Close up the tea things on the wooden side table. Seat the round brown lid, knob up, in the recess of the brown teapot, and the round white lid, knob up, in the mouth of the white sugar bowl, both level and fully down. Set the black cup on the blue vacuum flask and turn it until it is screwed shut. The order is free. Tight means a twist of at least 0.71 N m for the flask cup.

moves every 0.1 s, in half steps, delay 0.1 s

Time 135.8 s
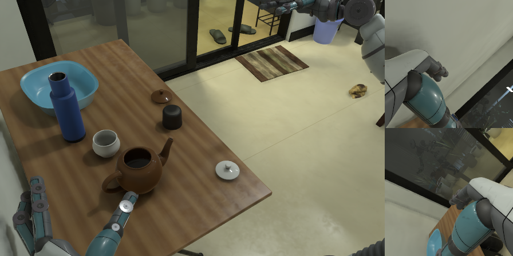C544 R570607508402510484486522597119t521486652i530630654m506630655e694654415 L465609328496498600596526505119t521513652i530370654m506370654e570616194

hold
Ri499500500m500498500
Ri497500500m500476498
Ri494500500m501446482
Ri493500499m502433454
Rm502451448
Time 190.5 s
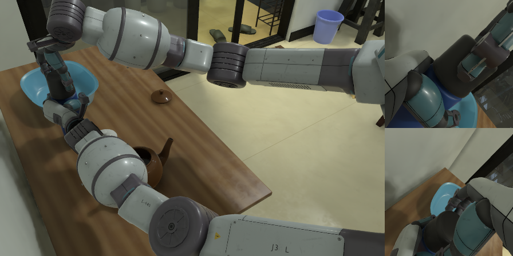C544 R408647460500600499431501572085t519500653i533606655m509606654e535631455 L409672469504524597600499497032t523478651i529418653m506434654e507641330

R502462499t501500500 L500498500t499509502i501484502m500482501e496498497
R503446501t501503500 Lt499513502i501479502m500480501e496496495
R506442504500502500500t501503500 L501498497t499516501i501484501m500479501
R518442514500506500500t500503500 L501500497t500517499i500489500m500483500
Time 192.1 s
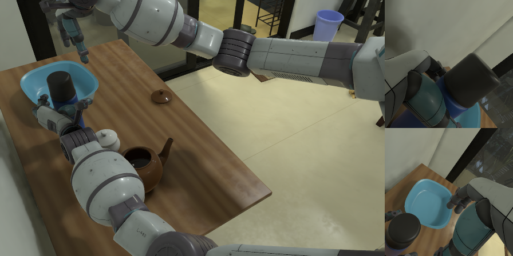C544 R423628472500600498444502583093t521501653i533615655m509614654e540626464 L409669457503525597600499497117t521513652i530376655m506376655e506649316

L499468414t500497501
L499466410t500497501
L498466412
L500472429t500498500
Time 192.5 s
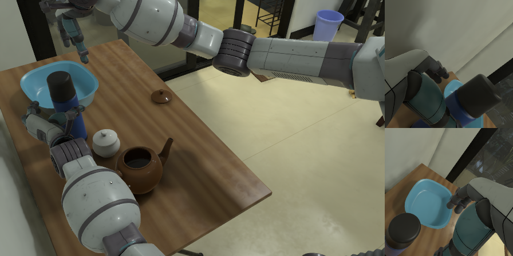C544 R423628472500600498444502583093t521501653i533615655m509614654e540626464 L408662439503525597600499497113t521510653i530376655m506376655e505654294

R500500500 L498478450
L500490476
R501500502
L501500502
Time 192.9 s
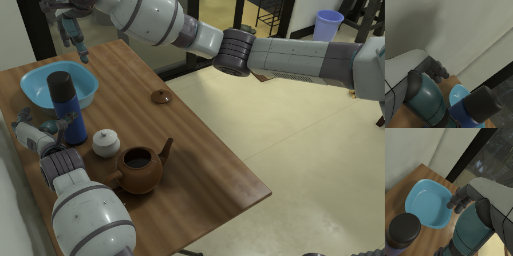C544 R423628472500600498444502583093t521501653i533615655m509614654e540626464 L408658429503525597600499497111t521508653i530376655m506376655e504654287

hold
hold
R500500500 L499500498
hold
R502500499 L500500500
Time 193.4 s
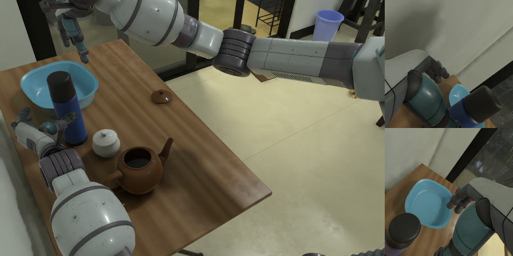C544 R423628472500600498444502583093t521501653i533615655m509614654e540626464 L408658429504524597600499496112t521508653i530376655m506376655e504653287

R502498499
hold
hold
hold
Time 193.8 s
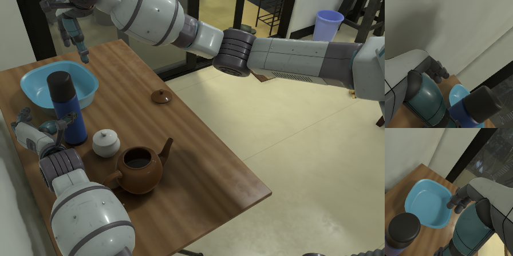C544 R423627472500600498444502583093t521501653i533615655m509614654e540626464 L408658429504524597600499496112t521508653i530376655m506376655e504653287

hold
Rt500499500i499502500m500494499
Rt500494500i495507500m498469489
Rt500489500i492512500m498450468
Rt500487499i492512499m500452449
Rt500491499i493507498m503472453
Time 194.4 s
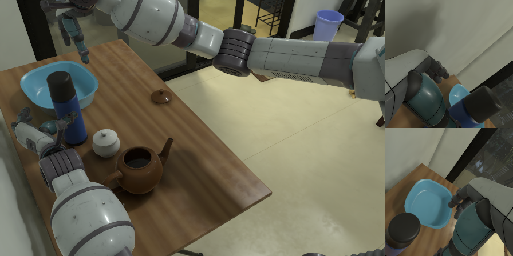C544 R423627472500600498444502583087t521495653i529622655m505583642e540626464 L408658429504524597600499496112t521508653i530376655m506376655e504653287

hold
Rm500497489
Rm500499496
R503502501t500501500i499498500
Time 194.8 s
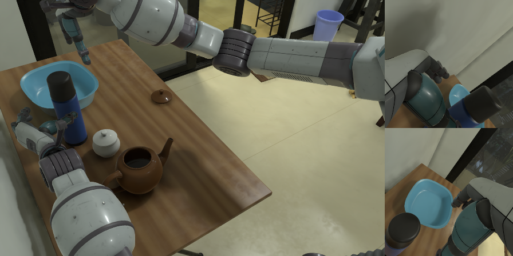C544 R423627472500600498444502583083t521487652i522626654m508555595e540626464 L408658429504524597600499496112t521508653i530376655m506376655e504653287

R518514509501506502500t500504501i499495500
R537528522501510506500t500508501i500493500
R559544536498516510500t500510501i500494499e564548542
R574554544497520512500t500511500i500494498 L501500502
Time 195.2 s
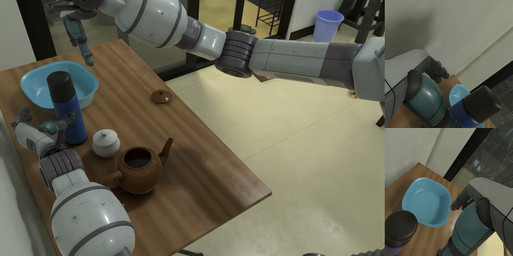C544 R427630474498600499447500585075t522490653i521618656m508554593e543629467 L408658429504524597600499496112t521508653i530376655m506376655e504653287

R582560547495522513500t500511500i500494499
R584562546497522512500t500511500i500492500
R584560547497522512500t500511500i500491500 L499500498
R584560547498522514500t500511500i500489500
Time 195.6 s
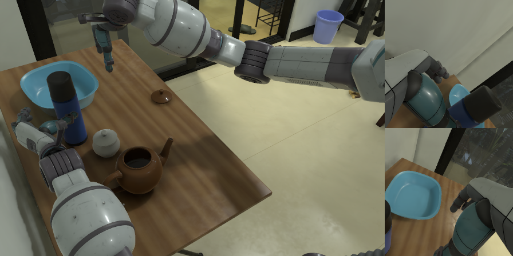C544 R442641483488599498460497591057t522504653i521609655m508554593e561641476 L408658429504524597600499496112t521508653i530376655m506376655e504653287

R584562547498522514500t500511500i500489500e600544534
R583562549497522512500t500511500i500489500e601536532
R583562549497522512500t500510500i501489500e601532525 L500500500
R582562547497522512500t500509500i501495500e601532521
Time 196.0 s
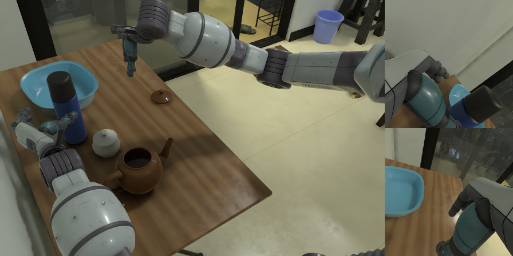C544 R458653492478597499474495597037t522518653i521596655m508554593e581651483 L408658429504524597600499496112t521508653i530376655m506376655e504653287

R583562545497522512500t500498500i500499500e603530517
R583562545497522512500t500504499i500493499m500500498e602524514
R582560547497524512500t500499500i500499500m500501500e602520509
R582562547497524512500t500504500i500499500m500500501e600518506
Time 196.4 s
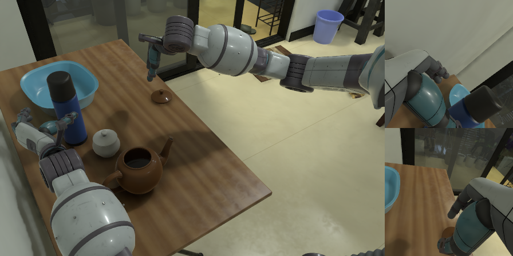C544 R474666502468595501490496599029t522523653i522590655m509554593e603657487 L408658429504524597600499496112t521508653i530376655m506376655e504653287

R581562546498522514500t500504500i500497500m500500501
R577564545500522513500t501512498i502488498m500500496
R553570541498522514500t500501500i500501500m500500499
R523574535497522512500t499499501i499504501m500500501e530534475
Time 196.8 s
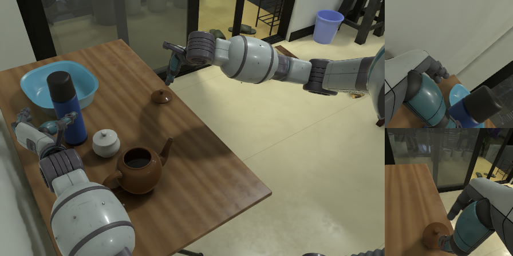C544 R490678511459591505506497600020t522529653i523584654m509554592e623660487 L408658429504524597600499496112t521508653i530376655m506376655e504653287

R493566523498518510500e497532475
R477544513501512506500
R479522503501506502500
hold
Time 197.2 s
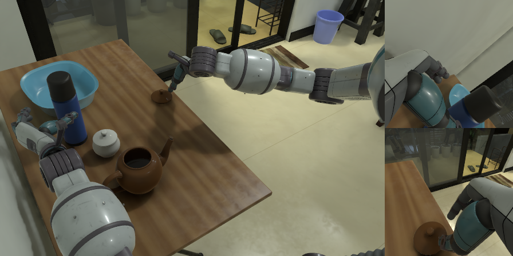C544 R491690517453588509518500598023t521528654i522588655m509554593e626667482 L408659430504524597600499496112t521508653i530376655m506376655e504653287

hold
R500500500 L500500500
hold
R492506502t500503499i500497499
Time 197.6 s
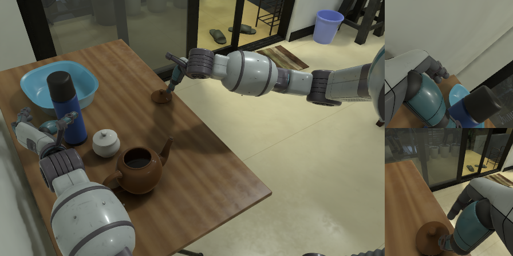C544 R490691517453588510519500598023t521528654i522588655m509554593e624667481 L408658429504524597600499496112t521508653i530376655m506376655e504653287

R477512502t501507499i501493499m500500499
R466520503499500503500t500503500i500497500m500501500
R460522504t500502500i500499500m500501500
R466524503t500505499i501495499m500500498 L500500500
